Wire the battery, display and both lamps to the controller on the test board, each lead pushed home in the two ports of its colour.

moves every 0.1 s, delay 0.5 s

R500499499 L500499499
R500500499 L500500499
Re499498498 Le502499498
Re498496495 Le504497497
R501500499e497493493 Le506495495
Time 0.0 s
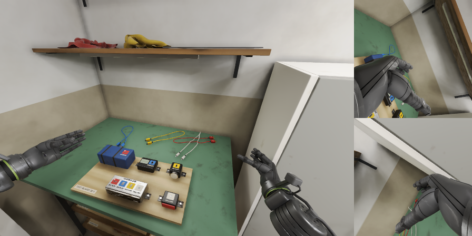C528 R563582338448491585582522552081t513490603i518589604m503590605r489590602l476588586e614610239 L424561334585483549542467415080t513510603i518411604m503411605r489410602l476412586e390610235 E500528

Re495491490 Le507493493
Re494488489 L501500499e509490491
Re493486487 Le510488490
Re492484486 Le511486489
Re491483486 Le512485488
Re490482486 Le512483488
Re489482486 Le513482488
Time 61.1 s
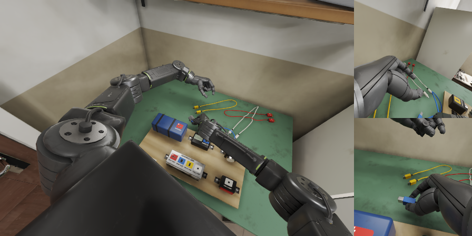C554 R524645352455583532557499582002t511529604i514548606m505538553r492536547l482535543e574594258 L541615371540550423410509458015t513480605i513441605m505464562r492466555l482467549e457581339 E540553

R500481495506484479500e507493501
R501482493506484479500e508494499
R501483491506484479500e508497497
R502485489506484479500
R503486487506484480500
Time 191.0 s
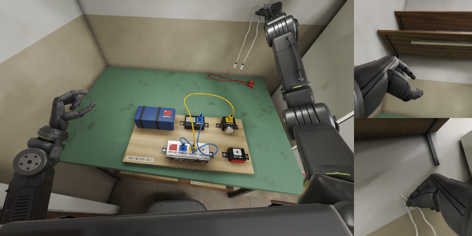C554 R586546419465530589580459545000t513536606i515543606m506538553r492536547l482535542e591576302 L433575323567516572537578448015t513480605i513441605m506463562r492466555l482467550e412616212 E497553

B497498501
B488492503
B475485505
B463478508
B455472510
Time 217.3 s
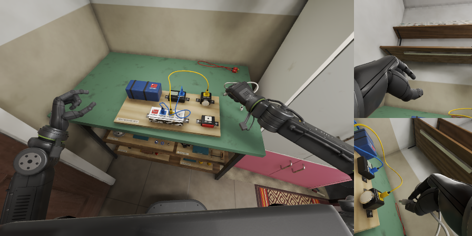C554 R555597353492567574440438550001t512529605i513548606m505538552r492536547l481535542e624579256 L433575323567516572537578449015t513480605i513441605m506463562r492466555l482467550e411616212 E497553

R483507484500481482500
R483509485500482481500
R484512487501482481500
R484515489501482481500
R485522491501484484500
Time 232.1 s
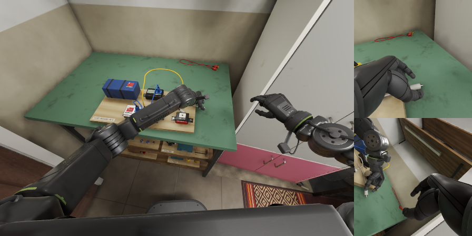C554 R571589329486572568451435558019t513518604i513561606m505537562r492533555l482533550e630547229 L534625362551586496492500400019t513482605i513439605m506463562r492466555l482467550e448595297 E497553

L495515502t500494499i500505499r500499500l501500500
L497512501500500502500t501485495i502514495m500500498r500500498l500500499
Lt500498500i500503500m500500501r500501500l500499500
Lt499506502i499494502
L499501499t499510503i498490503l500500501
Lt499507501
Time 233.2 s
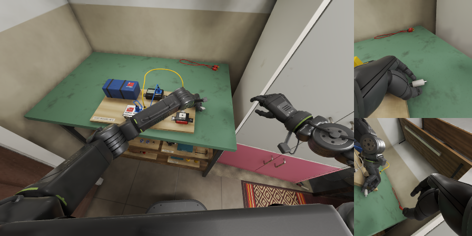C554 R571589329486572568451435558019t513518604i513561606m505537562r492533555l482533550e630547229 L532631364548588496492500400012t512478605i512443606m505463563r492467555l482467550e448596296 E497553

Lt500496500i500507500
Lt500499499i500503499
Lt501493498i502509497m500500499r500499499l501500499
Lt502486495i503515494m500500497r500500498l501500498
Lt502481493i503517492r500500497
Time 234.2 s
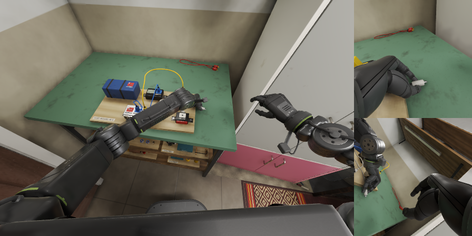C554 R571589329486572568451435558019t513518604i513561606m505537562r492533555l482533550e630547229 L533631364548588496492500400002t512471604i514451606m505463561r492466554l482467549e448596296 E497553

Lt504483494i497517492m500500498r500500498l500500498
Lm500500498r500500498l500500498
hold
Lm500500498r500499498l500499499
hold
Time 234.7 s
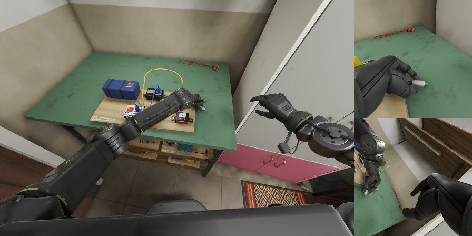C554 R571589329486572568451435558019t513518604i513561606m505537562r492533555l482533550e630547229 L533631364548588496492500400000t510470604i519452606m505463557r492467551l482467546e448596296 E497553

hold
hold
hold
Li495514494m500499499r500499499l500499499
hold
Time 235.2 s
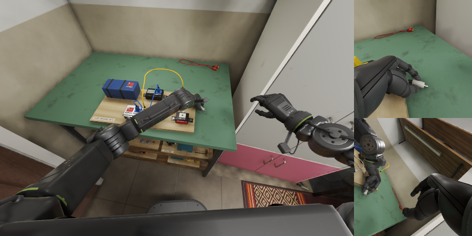C554 R571589329486572568451435558019t513518604i513561606m505537562r492533555l482533550e630547229 L533631364548588496492500400000t508469604i522454605m505463554r492466548l482466544e448596296 E497553

hold
hold
hold
hold
hold
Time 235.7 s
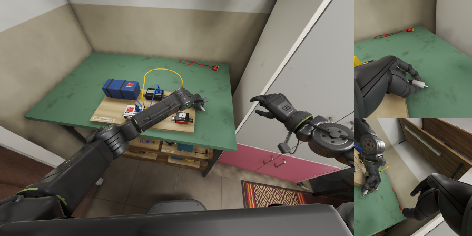C554 R571589329486572568451435558019t513518604i513561606m505537562r492533555l482533550e630547229 L533631364548588496492500400000t508469604i523456604m505462553r492465548l482465543e448596296 E497553

hold
hold
hold
hold
hold
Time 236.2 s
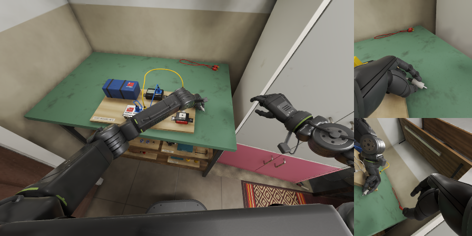C554 R571589329486572568451435558019t513518604i513561606m505537562r492533555l482533550e630547229 L533631364548588496492500400000t507467603i524457604m505462553r492465547l482465543e448596296 E497553

hold
hold
hold
hold
hold
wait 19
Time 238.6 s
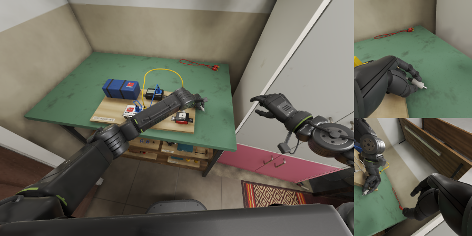C554 R571589329486572568451435558019t513518604i513561606m505537562r492533555l482533550e630547229 L533631364548588496492500400000t507467603i524457604m505462553r492465547l482465543e448596296 E497553

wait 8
Lr499499500
Lt507493498i492507497m500501502r500500501l500500501
Lt506505501i491496500m500500505r500501503l501502504
Lt506512501i492488500m500502507r500501505l501503505
Lt507511501i496488500m500500505l501502505
Lt504510500i497489500m500500505r500500504
Lt501504500i498494500m500500503r500500503l500500503
Li499499500m500500502r500500504l500500501
Lt499499500r500500504l500500501
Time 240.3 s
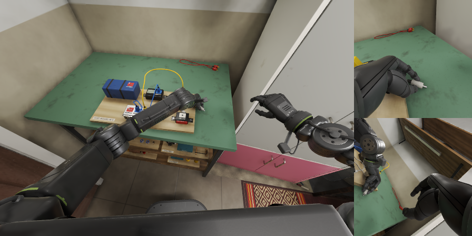C554 R571589329486572568451435558019t513518604i513561606m505537562r492533555l482533550e630547229 L533631364548588496492500400000t507470604i518453606m505463555r492465548l482465544e448596296 E497553

Li500502500r500500504
Lr500500503
hold
hold
hold
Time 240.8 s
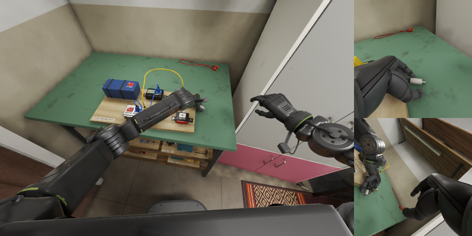C554 R571589329486572568451435558019t513518604i513561606m505537562r492533555l482533550e630547229 L532631364548588496492500400017t513481604i513440605m505463562r492466554l482468550e448596296 E497553

L499499500500505501500t500498500i500503500r500499499
L499499502501511503500t500496499i500505499r500500498
L499498503501515505500t501490498i501511498m500500498r500500497l500499498
L499498503501518506500t501484496i502516495m500500497l501500498
L499498502501519504500t501485496i502514495r500500497l501500498
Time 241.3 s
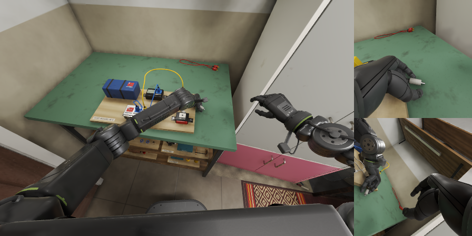C554 R571589329486572568451435558019t513518604i513561606m505537562r492533555l482533550e630547229 L533631364548588496492500400016t513480604i513441605m505463562r492467558l482468550e448596296 E497553

L499499502501520503500t500506502i499494502m500500502r500499501l500500501
L499499502501520501500t499509502i498491502m500500502
L499499502500520500500t499510502i498490502r500500502
L500499502500520499500t499504501i499496501m500500501l500500501
L500500501500519499500t500499500i500501500
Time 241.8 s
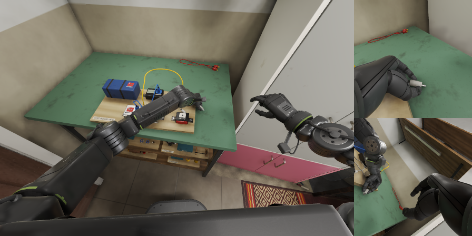C554 R571589329486572568451435558019t513518604i513561606m505537562r492533555l482533550e630547229 L532631364544589492482500402006t513474603i513448604m505463561r492467555l482467549e449593298 E497553

L499499501500514499500
hold
L499499499
hold
hold
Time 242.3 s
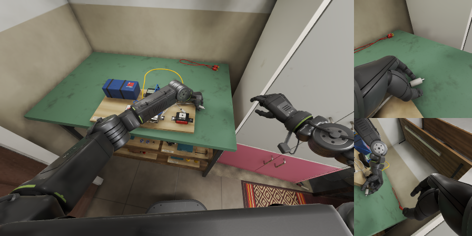C554 R571589329486572568451435558019t513518604i513561606m505537562r492533555l482533550e630547229 L532631365537591481456500410015t512480605i512442606m505463561r492466556l482467549e451589301 E497553

hold
hold
hold
L498499499500493501500t500495500i500506500
L497499499500486501500
L498499499501486500500t500495500i501506500
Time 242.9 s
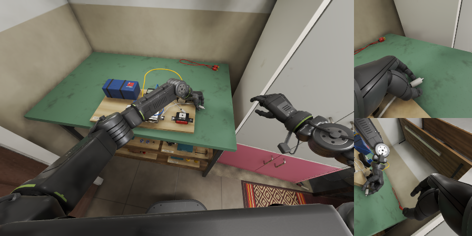C554 R571589329486572568451435558019t513518604i513561606m505537562r492533555l482533550e630547229 L532631365535590476444500417012t513478605i513443606m505463562r492467556l482467550e453588301 E497553

Lt500495500i501507500
Lt500495500i501506500
L499499499t500497499i500504499
Lt501493497i501507497m500500499r500500498l500500499
Lt501488496i502511495m500500497l500500498
Lr500500497l501500498
Li502511496m500500497l501500498
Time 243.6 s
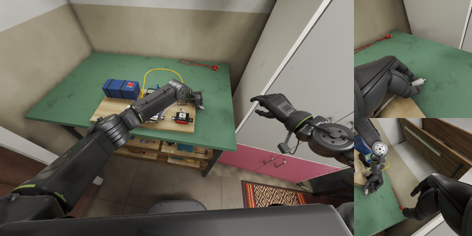C554 R571589329486572568451435558019t513518604i513561606m505537562r492533555l482533550e630547229 L532631365537591481454500411004t513473605i513449606m505463562r492467556l482467550e451589301 E497553

Lm500500497r500500498l501500498
Lr500500498l500500498
hold
Lm500500497r500500498l500500498
hold
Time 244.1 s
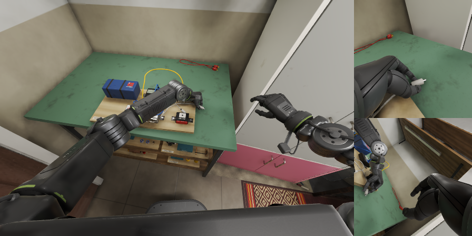C554 R571589329486572568451435558019t513518604i513561606m505537562r492533555l482533550e630547229 L532631365538591481455500411002t513472604i513451605m505463560r492467554l482467548e450589300 E497553

Lr499500498l500499498
Lm500500498r499500498
hold
L499497498
L500484497t502489496m500499499r500499499l500499499e496492505
L501469496501501501500
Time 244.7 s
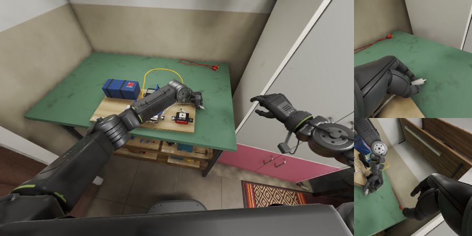C554 R571589329486572568451435558019t513518604i513561606m505537562r492533555l482533550e630547229 L532631365538591481455500411002t513472604i514451605m505463555r492467550l482467544e450589300 E497553

L495459493505504505500
L489456489510507509500
L482460486514509513500
L479464485516511515500t501489497r500499499
L476469485516512515500
L475471485516512516500
L474472485516512516500
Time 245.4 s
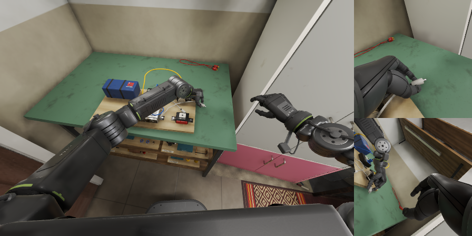C554 R571589329486572568451435558019t513518604i513561606m505537562r492533555l482533550e630547229 L532626365537591482455500411002t513471604i514451605m505462553r492466548l482465543e448586302 E497553

L474473484517512516500
L473475485517513516500
L471477485517513516500e474479500
L470479485516513516500
L468482485516512516500
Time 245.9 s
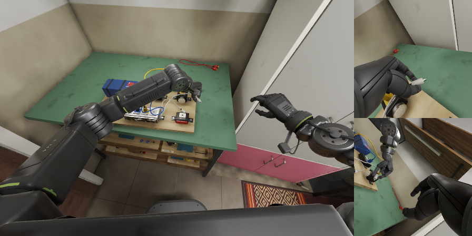C554 R571589329486572568451435558019t513518604i513561606m505537562r492533555l482533550e630547229 L524611360518598498442509419002t513471604i514451605m505462553r492465547l482465543e438579304 E497553

L466485486516512516500
L465488487516512516500
L463491488517512516500
L463494488517512516500
L462497488517512516500
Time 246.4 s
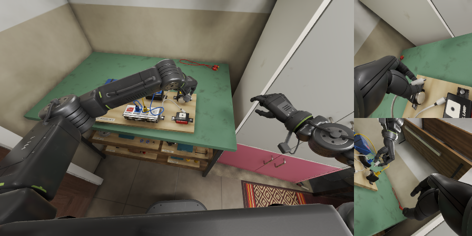C554 R571589329486572568451435558019t513518604i513561606m505537562r492533555l482533550e630547229 L514602356500599517429512431002t513471604i514451605m505462553r492465547l482465543e427572304 E497553

L461499489516512516500
L461501490516512516500
L460503490516512516500
L459508490516512515500e463496473
L459514490515511514500e465499471
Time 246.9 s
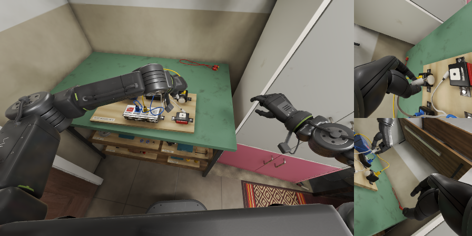C554 R571589329486572568451435558019t513518604i513561606m505537562r492533555l482533550e630547229 L500596351483589542416509447002t513471604i514451605m505462553r492465547l482465543e415567301 E497553

L466525491511508511500t501493498i501508498r500499500
L475534493507505507500t501495499i500505499m500501501r500499501l500500501
L486537496m500501503r500500502l500501502
L493533498i501506498
L498523499m500500503r500501502l501501502
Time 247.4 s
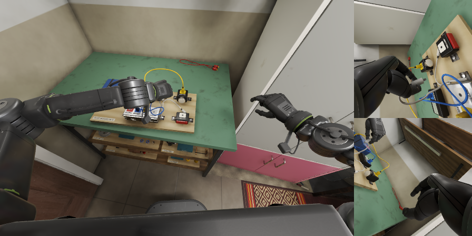C554 R571589329486572568451435558019t513518604i513561606m505537562r492533555l482533550e630547229 L485597348475573564407500463002t513471604i514451605m505462553r492465547l482465543e402566293 E497553

L499512499
hold
hold
hold
L500501500501500501500
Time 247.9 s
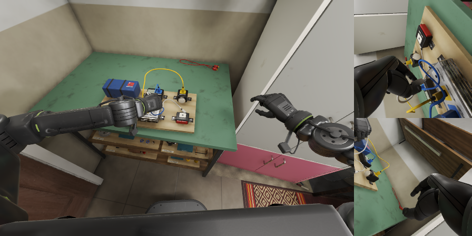C554 R571589329486572568451435558019t513518604i513561606m505537562r492533555l482533550e630547229 L475608347473563573405495470002t513472605i513450606m505463555r492465549l482466544e395570285 E497553

L500503500502500503500
L500505500
L500507500
L500508499
L500508499
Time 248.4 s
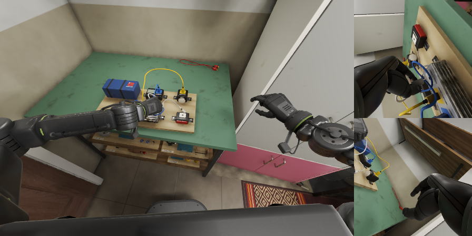C554 R571589329486572568451435558019t513518604i513561606m505537562r492533555l482533550e630547229 L475611347473563573405495470003t513472605i514451606m505463557r492465550l482466546e395572284 E497553

hold
hold
hold
L499501499t502493498i501506498
Lt502492498i501507498
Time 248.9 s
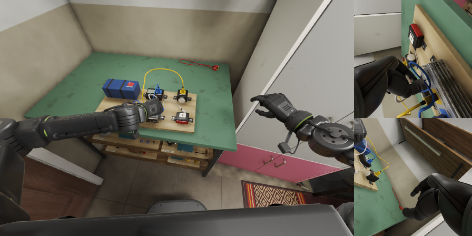C554 R571589329486572568451435558019t513518604i513561606m505537562r492533555l482533550e630547229 L475613347471561574405493469003t513472605i514451606m505463557r492465550l482466546e396573285 E497553

Lt502491497i501508497m500500499r500499499l500499499
L499500499500500499500t503488496i502511496m500500498
L497501499501500495500t504483494i503517494r500499498
L496503499503500491500t504482493i503518493m500500498l500500499
L495505499504500488500r500499498l500500498
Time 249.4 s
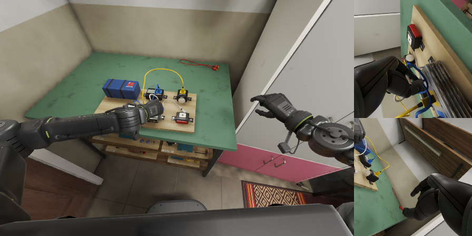C554 R571589329486572568451435558019t513518604i513561606m505537562r492533555l482533550e630547229 L475614347472561574405493470003t512472605i514451606m505463557r492465550l482466546e396574285 E497553

L495506498504500488500i500519491m500499498
L494507498503500489500l500499499
L494508498503500491500
L496507499502500493500t507484494i503518492
L497507500502500495500
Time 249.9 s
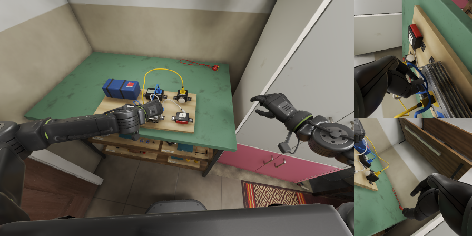C554 R571589329486572568451435558019t513518604i513561606m505537562r492533555l482533550e630547229 L475614347474561574405497470001t513470604i517451606m505463555r492464548l482465544e395575283 E497553

L498508500
L497509500500500498500
hold
L498507499
Lt503484494
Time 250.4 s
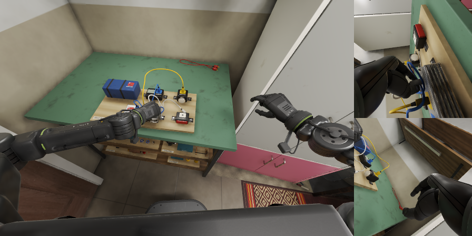C554 R571589330486572568451435558019t513518604i513561606m505537562r492533555l482533550e630547230 L475616347483561578405511470001t511470604i513451605m505462553r492464547l482465543e392579278 E497553

hold
hold
hold
hold
hold
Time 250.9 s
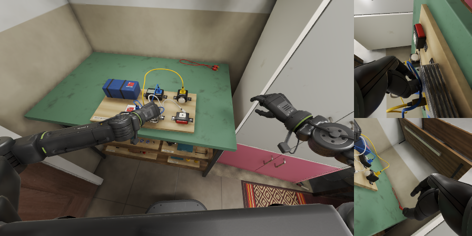C554 R571589330486572568451435558019t513518604i513561606m505537562r492533555l482533550e630547230 L474617347485560578406515470000t511469603i513450605m505462553r492464547l482465543e392580276 E497553

L498503499
L498504499
hold
L499505499
hold
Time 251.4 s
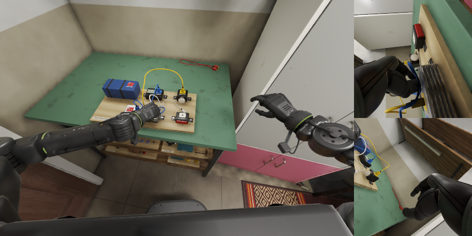C554 R571589330486572568451435558019t513518604i513561606m505537562r492533555l482533550e630547230 L474618347485561578406515470000t509467603i513450605m505462553r492464547l482465543e392581276 E497553

hold
hold
L499504499t506485494i504522491
L498505499
Lt507485494
L498505500i504522490
